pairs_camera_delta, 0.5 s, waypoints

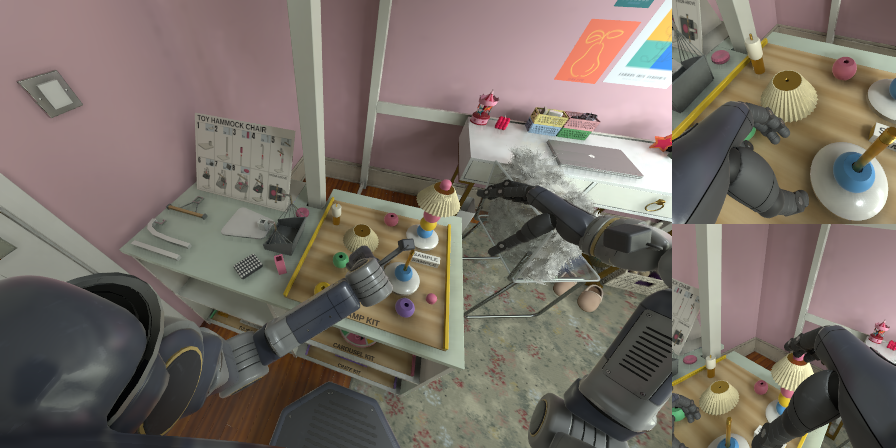R 293 -6 455, -51 26 82, 4 -95 32, 96, tips 15 -12 123, 21 106 124, 4 106 125, -13 107 122, -28 104 102. L 115 124 665, 46 47 75, 46 60 -66, 64, tips 15 -7 124, 23 -86 125, 7 -86 125, -10 -40 66, -22 -39 60. Base. Camera 678, 1 -66 -75

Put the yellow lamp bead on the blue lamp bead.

R: position x=+0 y=+0 z=+0 | L: position x=-160 y=+49 z=-23 rotation rx=+9.3 ry=-21.5 rz=-26.1 thumb thumb_x=+0 thumb_y=+0 thumb_z=+0 index index_x=+0 index_y=+0 index_z=+0 middle middle_x=+0 middle_y=+0 middle_z=+0 ring ring_x=+0 ring_y=+0 ring_z=+0 little little_x=+0 little_y=+0 little_z=+0 | base forward=+0 left=+0 turn_left=+0.0
